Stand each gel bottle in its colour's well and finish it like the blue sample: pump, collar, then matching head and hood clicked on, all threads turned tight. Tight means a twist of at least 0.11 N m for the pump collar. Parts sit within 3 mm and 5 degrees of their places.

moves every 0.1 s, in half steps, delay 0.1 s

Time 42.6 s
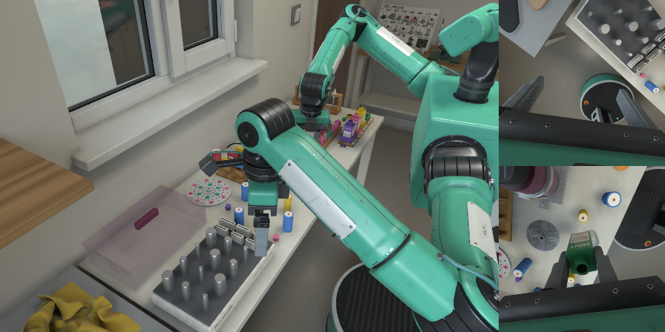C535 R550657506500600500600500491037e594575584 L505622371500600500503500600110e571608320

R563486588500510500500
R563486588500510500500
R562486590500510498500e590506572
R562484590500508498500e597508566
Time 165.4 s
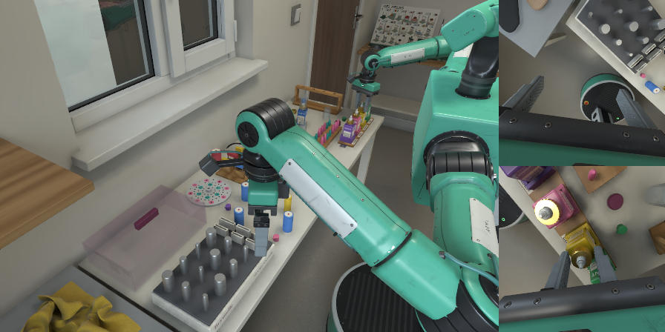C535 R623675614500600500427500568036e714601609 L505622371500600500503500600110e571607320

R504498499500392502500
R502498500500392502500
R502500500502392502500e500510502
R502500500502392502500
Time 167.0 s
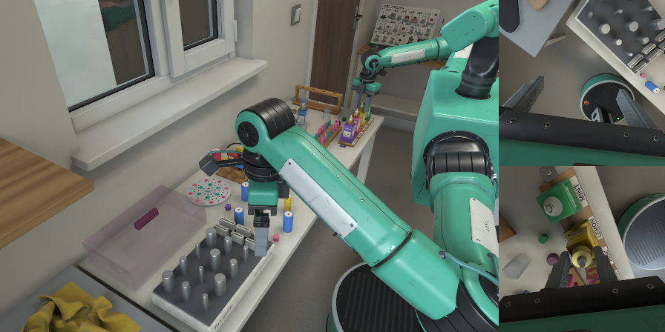C535 R623675614499600500581500441036e715602609 L505622371500600500503500600110e571607320

R502498500502392500500
R500498500500392502500
R502500500500392502500
R502500500500392502500e500508502
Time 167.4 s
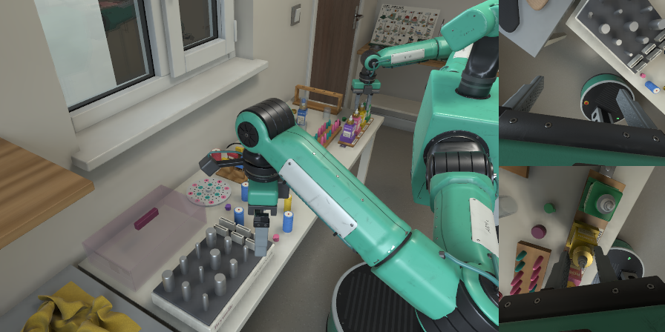C535 R623675614500600500598500518036e715602609 L505622371500600500503500600110e571607320

R502498500502392502500
R502498500502392502500
R502500498500392500500
R502498498500398500500
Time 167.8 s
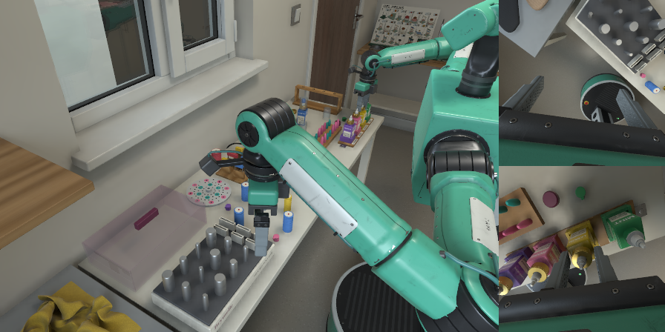C535 R623675614500600500555500584036e715603609 L505622371500600500503500600110e571607320

R502498500500436502500
hold
hold
hold
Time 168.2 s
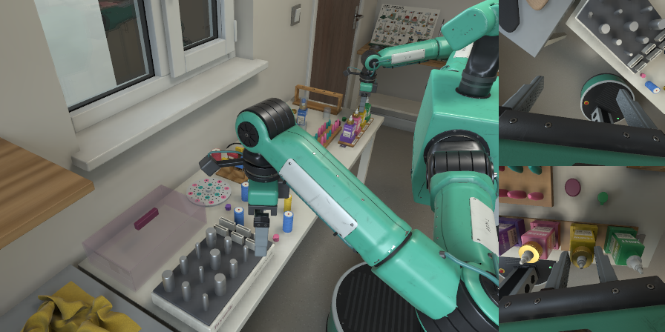C535 R623675614499600499529501596036e715602609 L505622371500600500503500600110e571607320

R500500500500500500464
hold
hold
hold
R502498500500508500500
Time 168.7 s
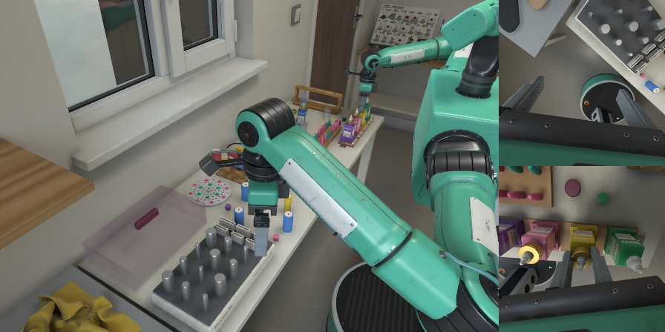C535 R623675614499600499529501596027e715603609 L505622371500600500503500600110e571607320

R502498500500544500500
R502500500500582498500e498508502
R502500500500602498500
R502500498498604498500
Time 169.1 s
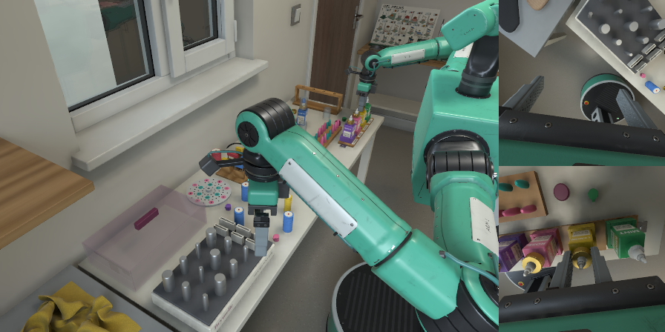C535 R623675614500600500558500582027e715603609 L505622371500600500503500600110e571607320

R503500497498604498500
R502500498498604498500
R502500498498606500500
R502500498498604500500e502506500
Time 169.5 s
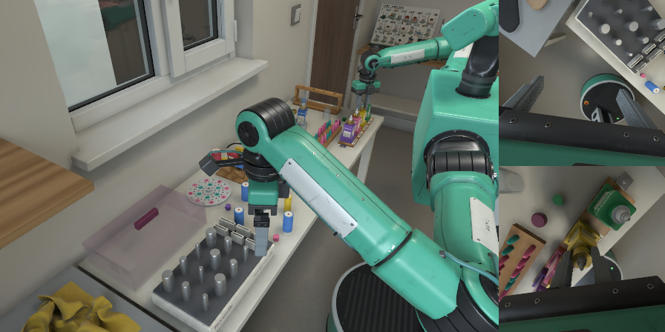C535 R623675614500600500600500506027e715602609 L505622371500600500503500600110e571607320

R502500498498604500500
R500500498498606498500
R500500498498606498500
R502500500500604498500
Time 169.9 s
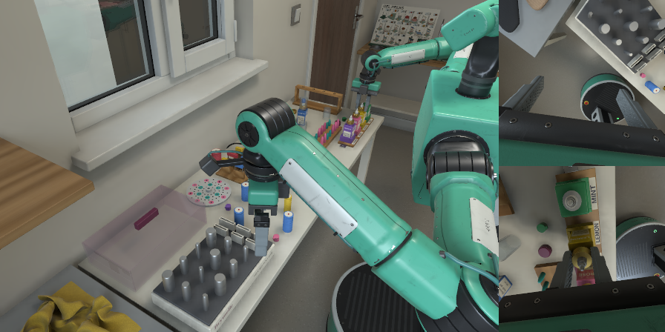C535 R623675614500600500575500434027e714602609 L505622371500600500503500600110e571607320

R502500500500604500500
R502500500498604500500
R502500500498606498500e498506502
R502500498498604498500
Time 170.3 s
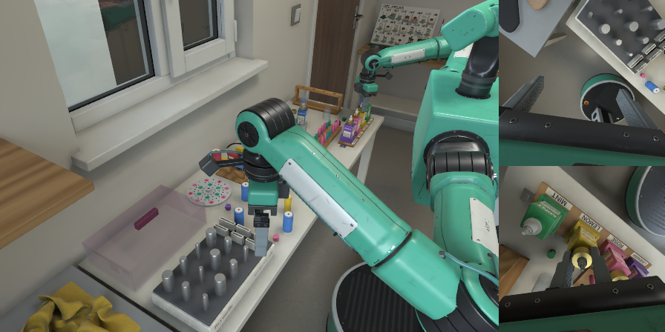C535 R623675615499600500506500400027e715602609 L505622371500600500503500600110e571607320

R502500498498604498500
R502500498498604498500
R502500498498606498500
R502500498498604500500e500504500
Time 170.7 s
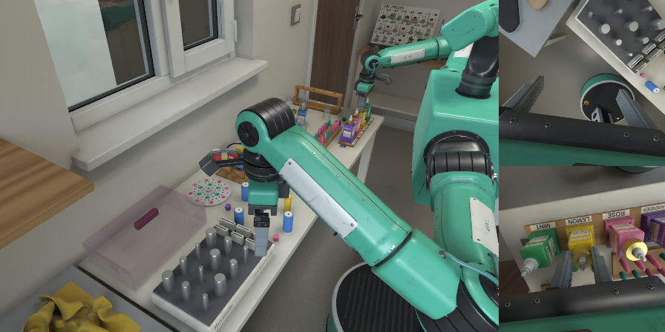C535 R623676615500600500434500425027e714601609 L505622371500600500503500600110e571607320

R502500498498604500500
R502500498498606500500
R500500500498606500500
R500500500498604500500
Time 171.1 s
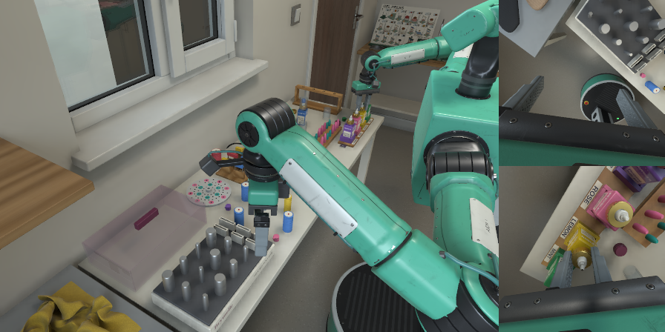C535 R623676614500600500400500495027e714601609 L505622371500600500503500600110e571607320

R502498500498604500500e500504500
R502498500498600500500
R502498500500564500500
hold
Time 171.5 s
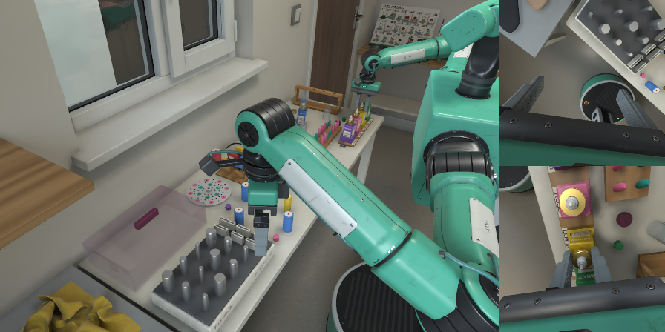C535 R623676614499600500421500561028e714601609 L505622371500600500503500600110e571607320

R502498500500506500500
hold
R502498500500502500510
hold
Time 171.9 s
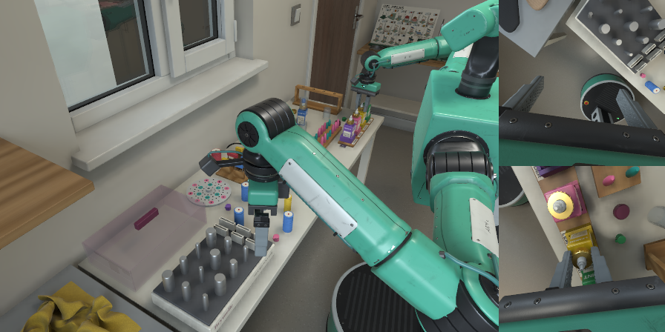C535 R623676614500600500424500564031e714601609 L505622371500600500503500600110e571607320

hold
hold
R502500500
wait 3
R502476500
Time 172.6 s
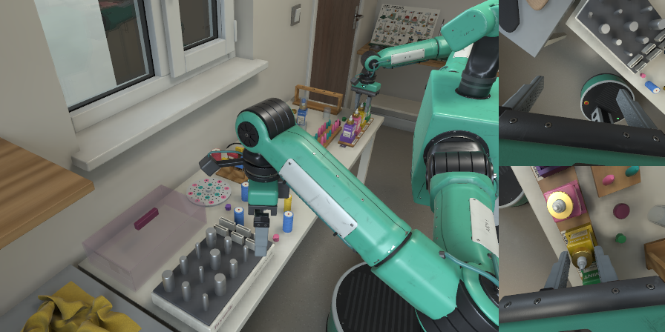C535 R623676614500600500424500565037e714601609 L505622371500600500503500600110e571607320

R500452500500498500500
R491436504500484500500
R478436511500468500506
R460454522500450500500
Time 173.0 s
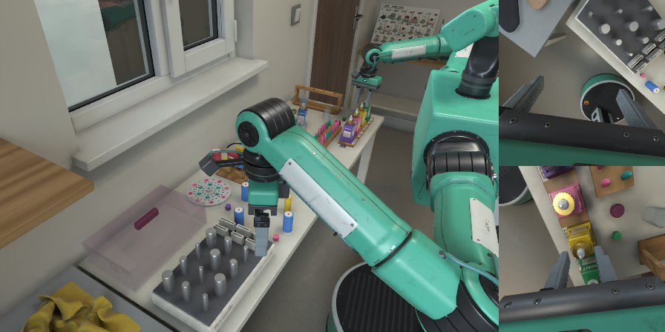C535 R621665615500600500419500558038e714602609 L505622371500600500503500600110e571607320

R446478531500434500500
R438500535500428502500
R438512535502428502500
R438516533502428502500
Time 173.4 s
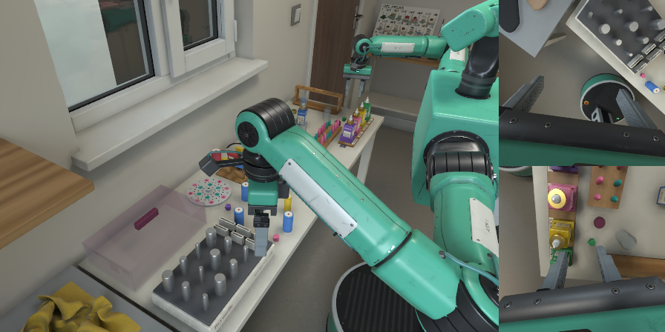C535 R609662622500600499401500514043e701612617 L505622371500600500503500600110e571607320

R438516533502428502500
R438518533502428500500
R438518533502426500500
R438516533500428502500
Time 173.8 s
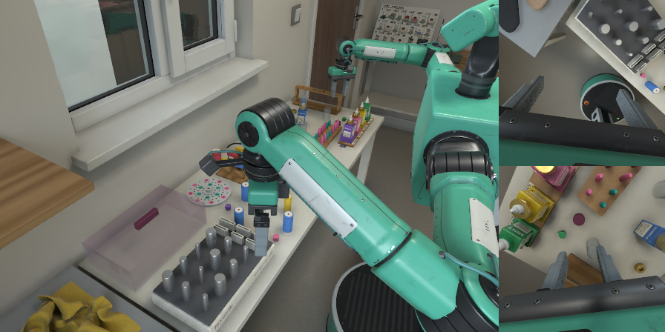C535 R597666628500600499406500467043e689621621 L505622371500600500503500600110e571607320

R438514533500428502500e433532511
R438514533502428502500e428530508
R436512533502428502500e431528505
R436516535502428502500e429526502
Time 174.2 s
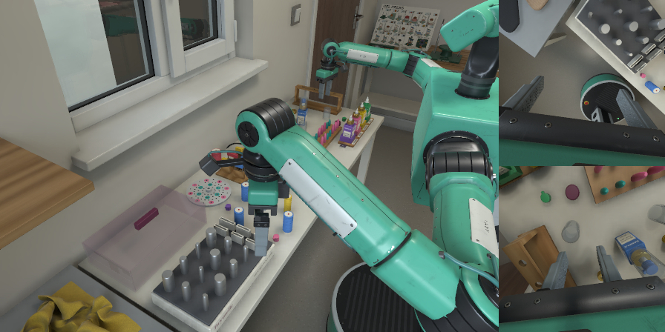C535 R581670636500600499442499418043e670630624 L505622371500600500503500600110e571607320

R438514535502428502500
R438514535502426502500
R438514535502428502500
R438512533502430502500
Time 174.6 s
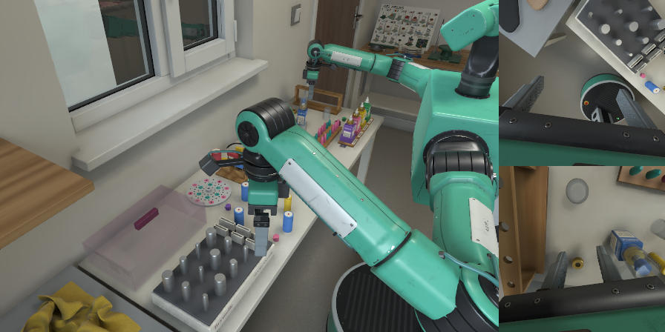C535 R567674644500600499493499400043e655635624 L505622371500600500503500600110e571607320

R442512532502432502500
R451510528502442502500
R464506521500456502500
R480502513500476502500
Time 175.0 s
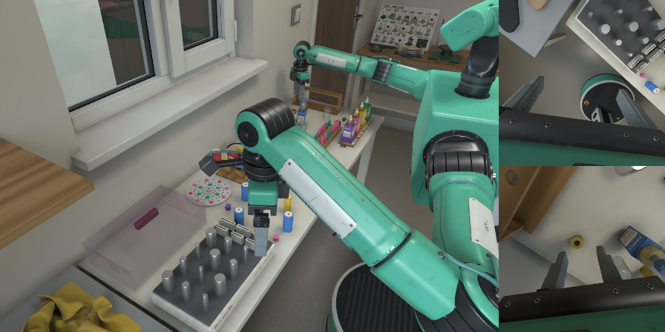C535 R555677650500600499539499408043e642635622 L505622371500600500503500600110e571607320

hold
hold
hold
R502514498500484500500
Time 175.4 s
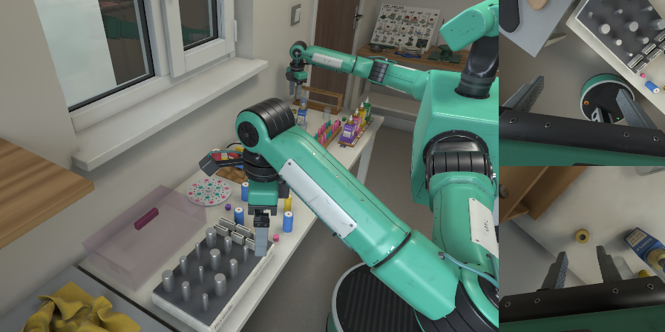C535 R553677652500600499545500411043e641635622 L505622371500600500503500600110e571607320

R503530497500470500500
R503538497500466500500
R502540500500470500500
R502552500500482500500
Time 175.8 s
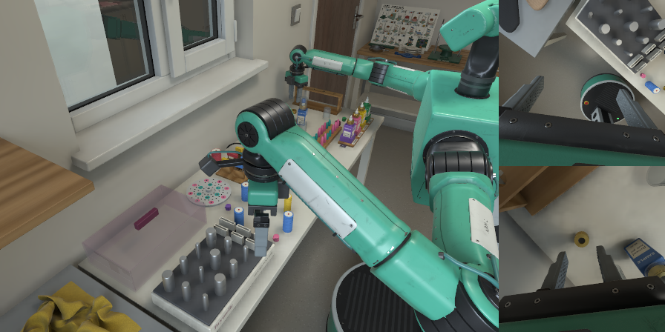C535 R554684651500600499562500422043e642638621 L505622371500600500503500600110e571607320

R502564500
R502556500500498500500
R502538500
R502518500
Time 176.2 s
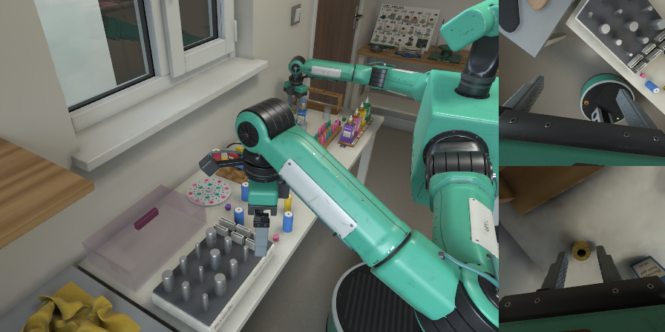C535 R554696651500600499567499426043e642642621 L505622371500600500503500600110e571607320

hold
hold
R502498500500500502460
R502498500500500502460
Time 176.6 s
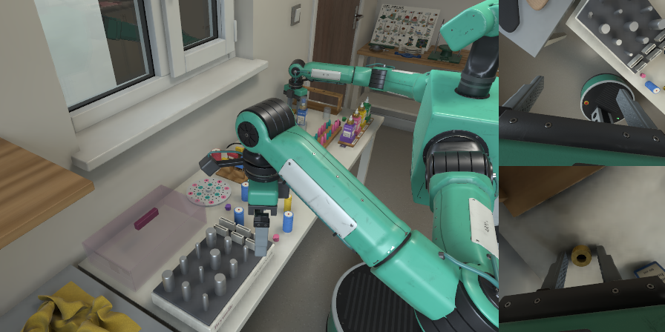C535 R554698651500600499567500426043e642642621 L505622371500600500503500600110e571607320

R502498500500500500460
R502498500500500500490
R502498500500500500490
R502498500500500500490
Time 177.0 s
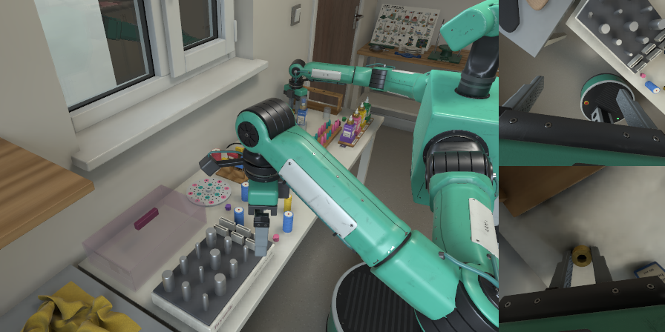C535 R554698651500600499567500426027e642642621 L505622371500600500503500600110e571607320

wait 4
R502472500
R504444499
R510416498500492500500
R519402496500480500500
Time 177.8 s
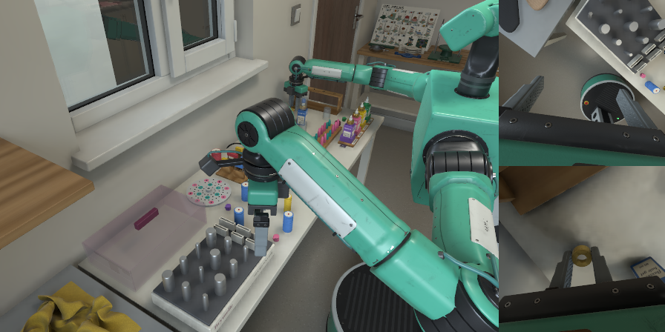C535 R554690651499600499567500426027e643638622 L505622371500600500503500600110e571607320

R539404489500462500500
R560418484500448500500
R583444479500440500500
R599470475500440498500
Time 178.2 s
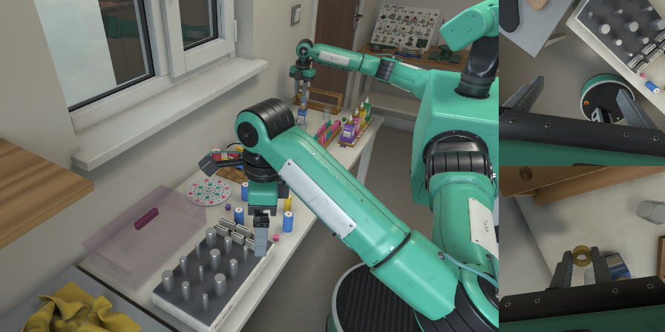C535 R563671649499600500587501450027e655631624 L505622371500600500503500600110e571607320

R606484471500440498500
R606486471498440498500
R606486471498440498500
R604486472498440500500
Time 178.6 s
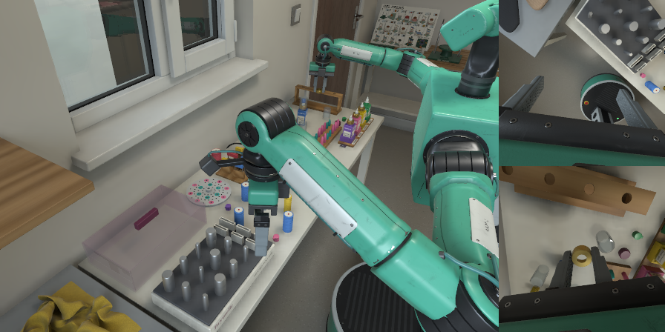C535 R586666643500600500600500494027e679624624 L505622371500600500503500600110e571607320

R604488472498440500500
R606490471500440500500
R606490469500440500500
R604490470498440500500e594448454
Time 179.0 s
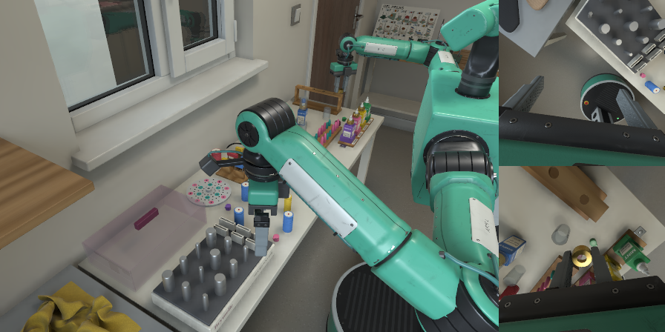C535 R608664637499600500592500539027e703612616 L505622371500600500503500600110e571607320

R599494473498444500500
R589496475500450500500
R569502480500460500500
R548506487500472500500
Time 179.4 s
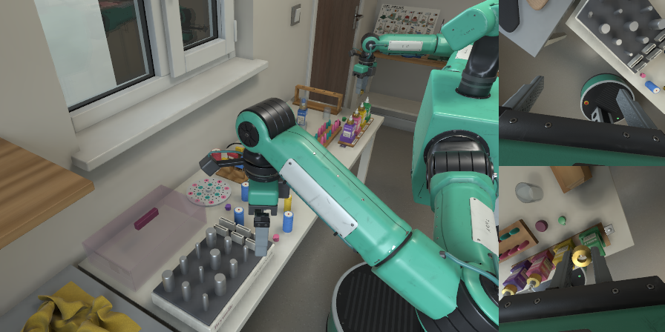C535 R628662631499600500569500572027e720602605 L505622371500600500503500600110e571607320

R527506494500484500500
hold
hold
hold
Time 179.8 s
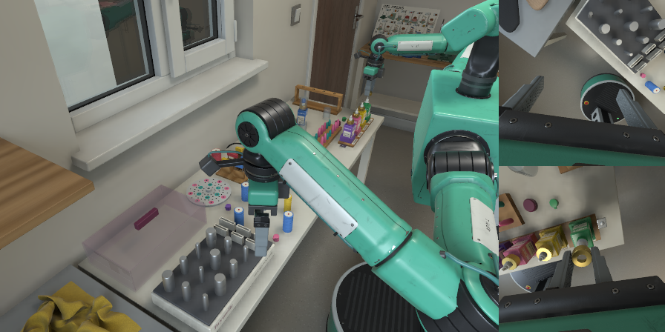C535 R633663630499600500562500579027e722601603 L505622371500600500503500600110e571607320

R502516498
R502534498
R502540500
R502534502
